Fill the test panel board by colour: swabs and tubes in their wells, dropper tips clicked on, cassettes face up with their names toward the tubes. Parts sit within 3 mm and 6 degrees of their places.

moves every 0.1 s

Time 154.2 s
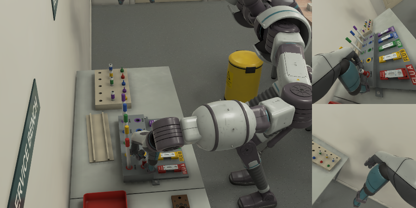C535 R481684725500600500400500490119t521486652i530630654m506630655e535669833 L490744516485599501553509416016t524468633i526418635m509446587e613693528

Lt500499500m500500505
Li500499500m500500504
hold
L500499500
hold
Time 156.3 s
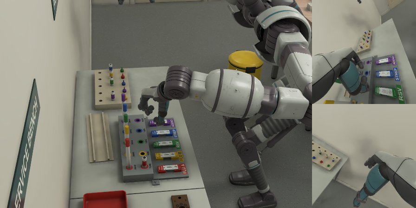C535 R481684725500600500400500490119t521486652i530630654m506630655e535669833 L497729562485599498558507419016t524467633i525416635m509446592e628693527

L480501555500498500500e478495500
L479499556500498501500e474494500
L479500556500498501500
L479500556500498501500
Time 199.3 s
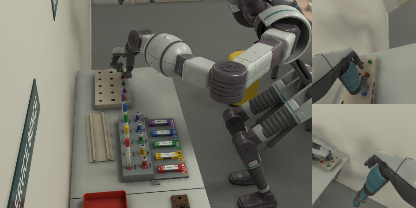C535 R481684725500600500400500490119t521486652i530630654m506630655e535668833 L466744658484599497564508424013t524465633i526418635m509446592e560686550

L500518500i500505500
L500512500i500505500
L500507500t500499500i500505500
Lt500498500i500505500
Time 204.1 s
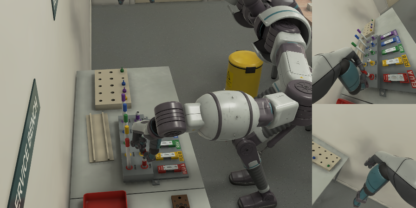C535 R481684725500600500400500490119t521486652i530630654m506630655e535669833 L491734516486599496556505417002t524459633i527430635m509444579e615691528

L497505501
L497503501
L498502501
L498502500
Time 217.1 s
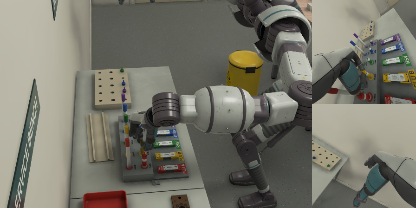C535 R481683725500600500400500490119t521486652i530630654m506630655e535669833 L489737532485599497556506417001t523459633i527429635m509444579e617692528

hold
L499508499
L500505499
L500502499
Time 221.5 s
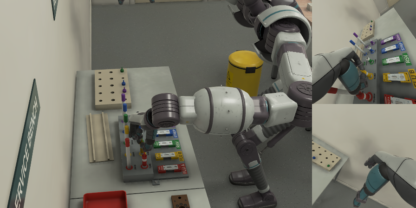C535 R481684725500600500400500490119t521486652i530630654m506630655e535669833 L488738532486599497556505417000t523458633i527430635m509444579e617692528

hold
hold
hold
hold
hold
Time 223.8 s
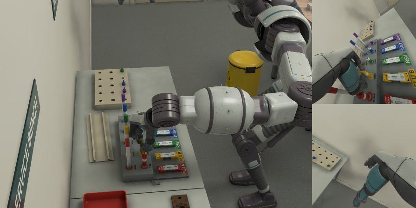C535 R481684725500600500400500490119t521486652i530630654m506630655e535669833 L489737532486599497556505417003t521460633i527428636m509444579e617692528

Lt501502499i500497499
Lt501506500i499492499m500501504
Lt502510500i498487499m500501508
Li498490500m500502509
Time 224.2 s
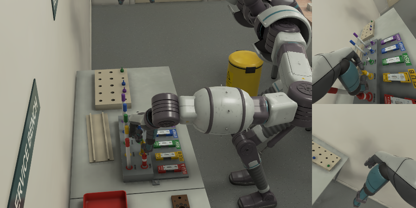C535 R481684725500600500400500490119t521486652i530630654m506630655e535669833 L489737532486599497556505417010t523464633i527422635m509445581e617692528

Lt501503500m500500507
Lm500500506
hold
hold
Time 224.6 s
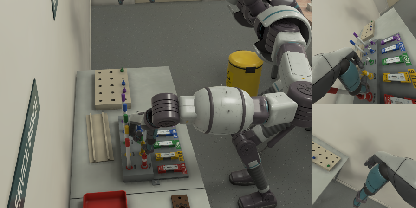C535 R481684725500600500400500490119t521486652i530630654m506630655e535669833 L489737532486599497556505417018t524469633i525415635m509446592e617692528

hold
L500499500
L500497500
L500488500
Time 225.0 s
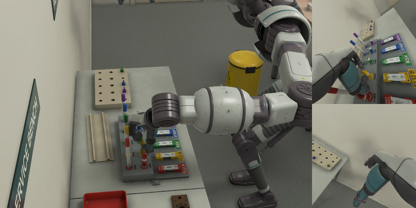C535 R481684725500600500400500490119t521486652i530630654m506630655e535669833 L489737532486599497556505417018t524469633i525415635m509446592e617692528

L503479502
L514473510
L527474519
L536482529
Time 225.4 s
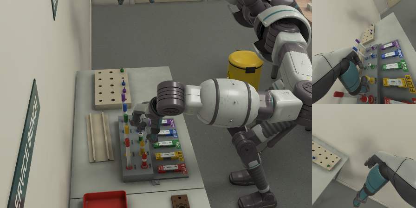C535 R481684725500600500400500490119t521486652i530630654m506630655e535669833 L494727536485599496556505417018t524469633i525415635m509446592e622691527

L535493538501499500500
L520499548501499500500
L503501554501499500500
L489501556
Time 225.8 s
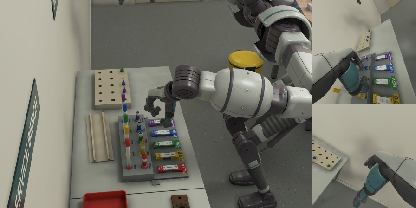C535 R481683725500600500400500490119t521486652i530630654m506630655e535669833 L503725554485599496557505418018t524469633i525415635m509446592e632692527

L482502554501499500500
L479501554
Re501500500 L479500554501499500500e473494501
L478500553501499501500
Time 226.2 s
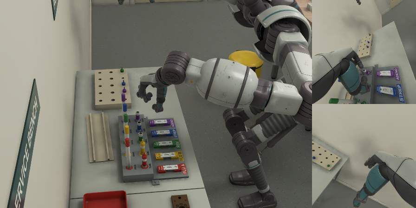C535 R481684725500600500400500490119t521486652i530630654m506630655e535668833 L496726576486599496559505419018t524469633i525415635m509446592e623691527

L478499554501499501500
L478501555501499500500
Re500501500 L478500553e464493505
L478500553500499501500e463492507
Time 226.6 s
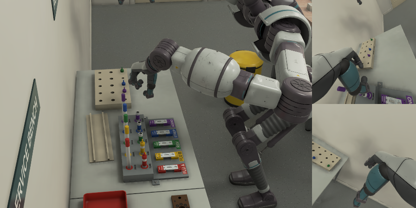C535 R481684725500600500400500490119t521486652i530630654m506630655e535668833 L487726599486599497560506420018t524469633i525415635m509446592e608688529

L479499553500498501500e462491508
L479500554e460491510
L479500553501499501500e458491513
L478500553501499501500e458492515
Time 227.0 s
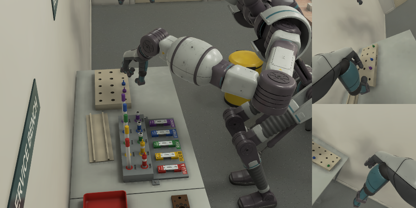C535 R481684725500600500400500490119t521486652i530630654m506630655e535669833 L479726621485599497562506421018t524469633i525415635m509446592e591684534

L479501553e458493516
L480504554500499501500e457493519
L482508554500499501500e456495522
L483511553500499501500e459497522
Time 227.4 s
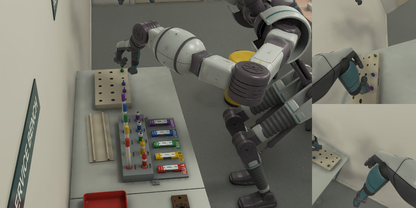C535 R481684725500600500400500490119t521486652i530630654m506630655e535669833 L471727643485599496563507422018t524469633i525415635m509446592e573681542

L485516552501499501500e460500524
L487520551501499501500e462500525
L489523549e464503525
L492522540e471505521
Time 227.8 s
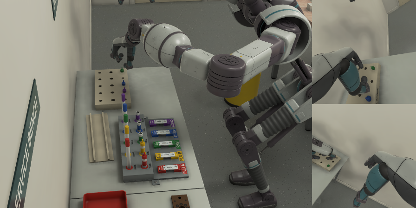C535 R481683725500600500400500490119t521486652i530630654m506630655e535668833 L466735665485599497564507423018t524469633i525415635m509446592e557681553

L494517529
L497508515
hold
hold
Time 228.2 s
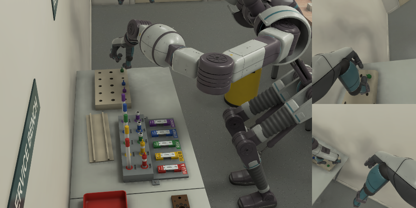C535 R481684725500600500400500490119t521486652i530630654m506630655e535669833 L465739673485599497564507423018t524469633i525415635m509446592e551683558

hold
L499510499500499500500t500499500i500501500
L499519499t500495500i500504500
L499522499
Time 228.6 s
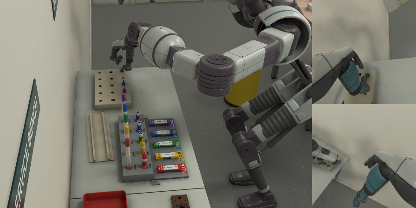C535 R481684725500600500400500490119t521486652i530630654m506630655e535669833 L465742672485599497564508424017t524469633i525415635m509446592e551685558

L499517499i500504500
L500512499i500504500
L501507500t500499500i500504500
L500503500t500498501i500504501
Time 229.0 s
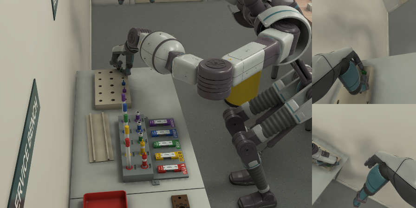C535 R481684725500600500400500490119t521486652i530630654m506630655e535669833 L465748672484599497564508424009t524463632i526421635m509446592e551688557

Lt500498501i500504501
Lt501497500i501505500
Lt501497500i501505500
Lt500502500i500505500
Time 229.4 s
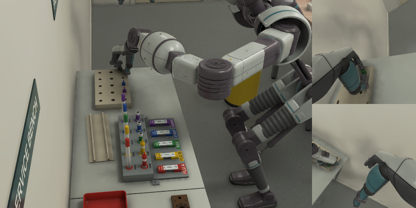C535 R481684725500600500400500490119t521486652i530630654m506630655e535669833 L465748672484599497564508424004t524461633i527427635m509446592e551688558

Lt500502500i500499500
Lt500498499i500501499m500500499
Lt501494498i501504498m500500496
Lt501492498i501507497
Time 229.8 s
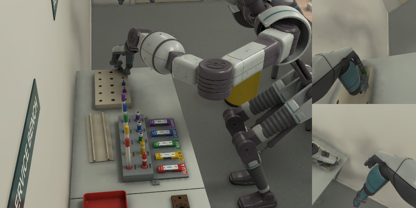C535 R481684725500600500400500490119t521486652i530630654m506630655e535669833 L465748672484599497564508424003t524460632i527428634m509446591e551688557

Lm500500496
Lt501493498i501507498m500500496
L500502500m500500496
Lt501493498m500500496
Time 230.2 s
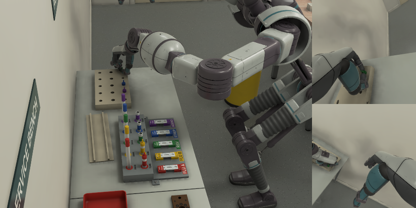C535 R481684725500600500400500490119t521486652i530630654m506630655e535669833 L465748672484599497564508424001t524459632i527429634m509446585e551688557

Lm500500496
hold
L500501500m500500497e501496499
L500491500
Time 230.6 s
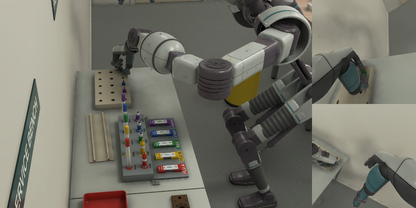C535 R481684725500600500400500490119t521486652i530630654m506630655e535669833 L465748672484599497564508424001t524459632i527429634m509446581e551687558

L501478498m500499498
L504462491500501500500
L508455481e518482487
L513462468500501500500e528485480
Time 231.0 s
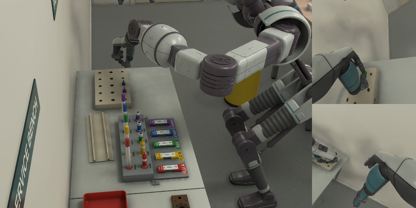C535 R481684725500600500400500490119t521486652i530630654m506630655e535669833 L466735669484599497564508423002t524459633i527429635m509445579e554682555

L518476456e537492475
L520488449500501499500
L521496447
L522502446500501499500
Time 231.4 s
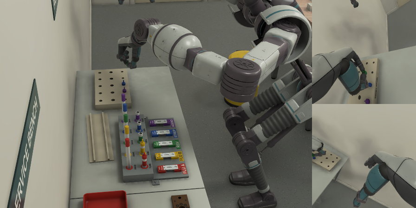C535 R481684725500600500400500490119t521486652i530630654m506630655e535668833 L474728649484599497563508423002t524459633i527429635m509445579e571681543

L521500447e548507476
L521500447499502499500e546506480
L521500447e544506483
L521500447e545508485
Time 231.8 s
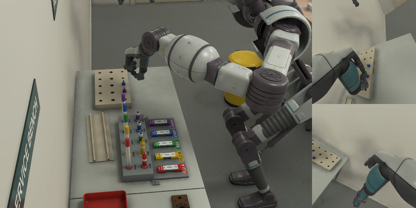C535 R481684725500600500400500490119t521486652i530630654m506630655e535669833 L482728627484599497561507421002t524459633i527429635m509445579e591685534

L521500447500501499500e545508487
L522500447500502499500
L522500447499502499500
L521501447
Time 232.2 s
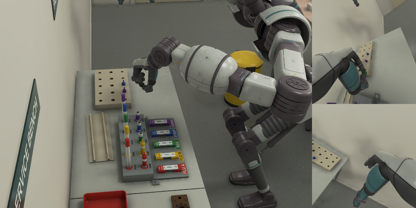C535 R481684725500600500400500490119t521486652i530630654m506630655e535668833 L491728605484599497559507420002t524459633i527429635m509445579e609689529

L521500448499501499500
L521500448
L521500447500502499500
L520501447
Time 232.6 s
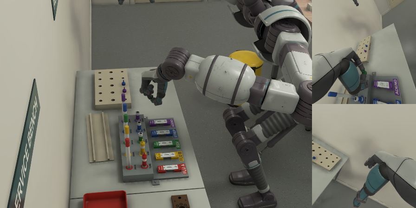C535 R481684725500600500400500490119t521486652i530630654m506630655e535668833 L499728583485599497558507419002t524459633i527429635m509445579e625691527

L517501446499501499500
L506502446499501499500
L494504447
L478507453
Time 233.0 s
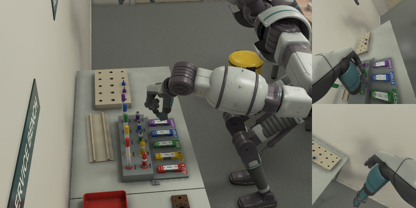C535 R481683725500600500400500490119t521486652i530630654m506630655e535668833 L502729561485599497556506418002t524459633i527429635m509445579e631692527

L467509461499501499500
Re500500499 L467507473e467495501
L475505484e476494501
L486501493
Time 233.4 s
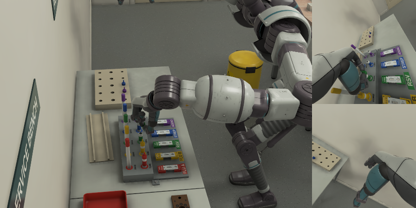C535 R481684725500600500400500490119t521486652i530630654m506630655e535668833 L490732548486599497556506417002t524459633i527429635m509445579e619691527

hold
hold
hold
L500503499
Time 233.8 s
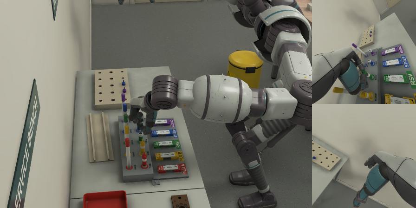C535 R481684725500600500400500490119t521486652i530630654m506630655e535668833 L489732548486599497556505417002t524459633i527429635m509445579e618691528

L500505499
L499507499
L497506501
L496505501
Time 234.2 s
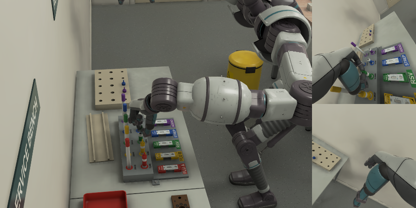C535 R481684725500600500400500490119t521486652i530630654m506630655e535668833 L488735548486599497556505417002t524459633i527429635m509445579e618691528

L497503501
L498502500
L499502500
L499502500
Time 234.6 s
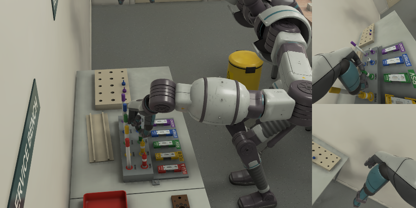C535 R481684725500600500400500490119t521486652i530630654m506630655e535668833 L487736548486599496556505417002t524459632i527429635m509445579e617691528

L500502500
hold
hold
hold
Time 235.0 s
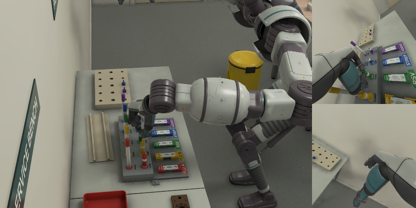C535 R481684725500600500400500490119t521486652i530630654m506630655e535668833 L487736548486599496556505417002t524459632i527429635m509445579e617691528

L500503500t503486494i503512493m500500501
L500505500t504478489i504520488
L501507499t504475486i504522485
L501510499t505474486i504524485m500499499
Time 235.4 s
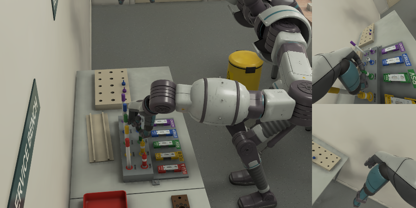C535 R481683725500600500400500490119t521486652i530630654m506630655e535668833 L487736548485599497556505417001t523459632i528429634m509445580e617691528

L500513499t505474486
L499514499
Lt504474486
hold
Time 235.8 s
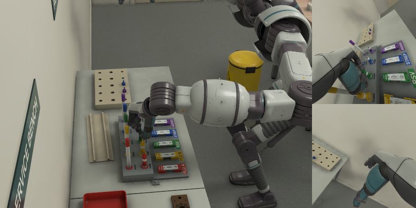C535 R481684725500600500400500490119t521486652i530630654m506630655e535668833 L487738548485599497556505417001t523458632i527430634m509444579e617692528

L500505499
L500502499
L500500499
L500499499
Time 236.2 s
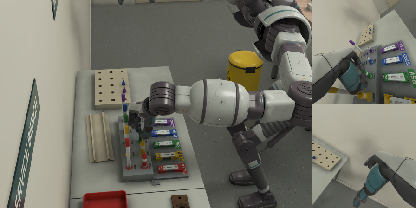C535 R481684725500600500400500490119t521486652i530630654m506630655e535669833 L487738548486599497556505417001t523458632i527430635m509444579e617692528

hold
hold
hold
hold
L500499499
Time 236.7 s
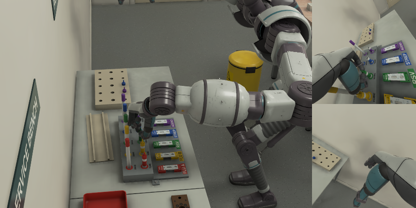C535 R481684725500600500400500490119t521486652i530630654m506630655e535668833 L487738548486599497556505417001t523458633i527430635m509444579e617692528

hold
hold
hold
Lt502486494i502513493
Lt501500500i500501500
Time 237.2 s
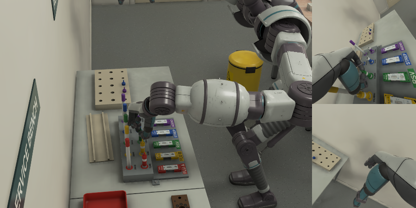C535 R481684725500600500400500490119t521486652i530630654m506630655e535668833 L487737548486599497556505417001t523458633i527430635m509444579e617692528

Lt500501500i500499500
hold
L500500500t500500499
Lt500501499i500500499
Lt500504499i499495499m500500501
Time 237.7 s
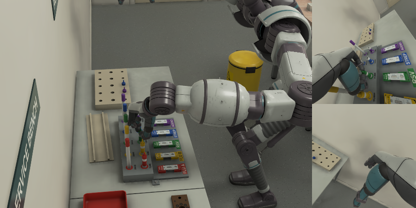C535 R481684725500600500400500490119t521486652i530630654m506630655e535668833 L487737548486599496556505417005t523461633i527428635m509444579e617692528

Lt501509502i498489500m500501506
Lt501510500i498487500m500502509
Lt501505500i499492500m500502509
Lt501500500m500500507
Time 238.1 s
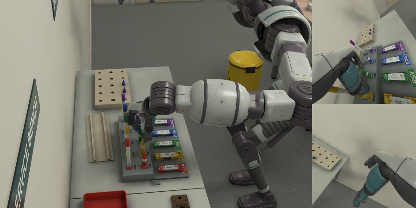C535 R481684725500600500400500490119t521486652i530630654m506630655e535668833 L487737548486599496556505417019t524470633i525415635m509446589e617692528

Li500500501
Lm500500503
hold
L500499500m500500501
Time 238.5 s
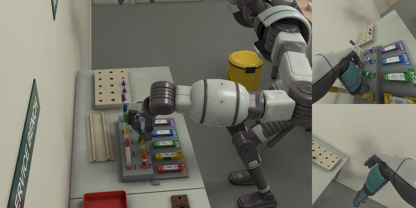C535 R481684725500600500400500490119t521486652i530630654m506630655e535668833 L487737548486599496556505417018t524469633i525415636m509446593e617692528

hold
L500493500
L500484500
L507476504
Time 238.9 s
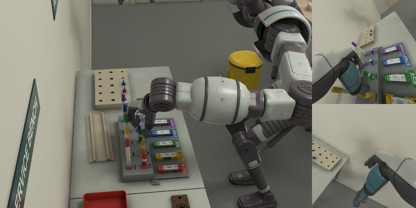C535 R481684725500600500400500490119t521486652i530630654m506630655e535668833 L487733548485599497556505417018t524469633i525415636m509446593e617691528

L520473510
L532477519500499500500
L537487529
L528496538501499500500
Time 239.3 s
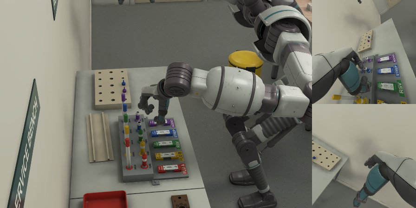C535 R481683725500600500400500490119t521486652i530630654m506630655e535668833 L500725556485599496557505418018t524469633i525415636m509446593e627691527

L509500547501499500500
L490501552501499500500
L478502552501499500500
Re501500500 L474501549501498500500e469493501
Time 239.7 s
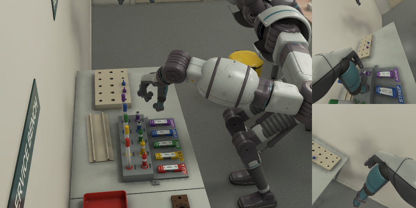C535 R481684725500600500400500490119t521486652i530630654m506630655e535668833 L496726577485599496558506419018t524469633i525415636m509446593e625691527

L474500548
L474498550501498501500
L473500551
L473501549500498501500
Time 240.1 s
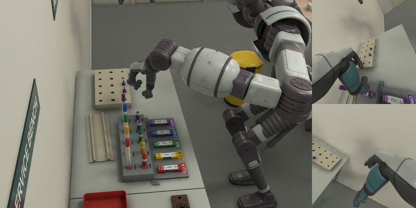C535 R481684725500600500400500490119t521486652i530630654m506630655e535668833 L486725597485599497560506421018t524469633i525415636m509446593e610688529

L473500549e459491508
L474501549501498501500e460491510
L475502548e459491512
L477508548501499501500
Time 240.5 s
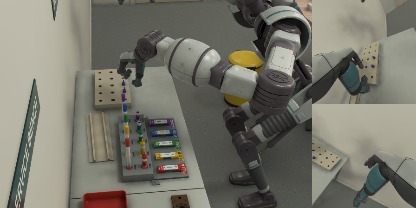C535 R481684725500600500400500490119t521486652i530630654m506630655e535668833 L476726618485599497562507422018t524469633i525415636m509446593e593685533

L478512548500499501500
L481519548500498501500
L484523547e464500516
L488525540e472501513
